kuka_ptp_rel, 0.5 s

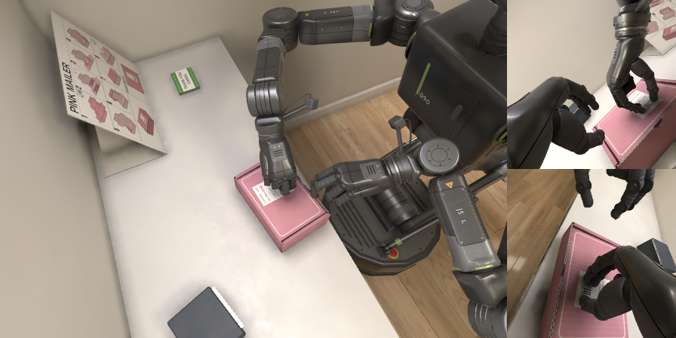R joints 92 31 -77 94 97 -67 -22, 508 -23 78, 0 -2 -100, 15 99 -2, 20, tips 15 29 124, 24 64 125, 6 64 125, -10 40 66, -22 39 60. L joints 78 41 -65 144 21 -91 70, 458 76 154, 51 -14 -85, -82 22 -53, 31, tips 15 -24 124, 24 -70 126, 6 -70 125, -10 -40 66, -21 -39 60. Torso joints 184. Base. Camera 696 302 781, -16 -48 -86, -92 40 -5

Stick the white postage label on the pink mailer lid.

R: PTP_REL {A1 4.68, A2 5.49, A3 1.38, A4 2.09, A5 3.32, A6 -2.87, A7 2.87}
R: GRIP(26.3)
R: SET_thumb({thumb_x -0.2, thumb_y -2.1, thumb_z 0.0})
R: SET_index({index_x -0.2, index_y 2.6, index_z 0.3})
R: SET_middle({middle_x 0.0, middle_y 2.7, middle_z -0.5})
L: PTP_REL {A1 5.97, A2 16.61, A3 12.31, A4 -8.43, A5 34.60, A6 2.87, A7 -12.70}
L: GRIP(31.3)
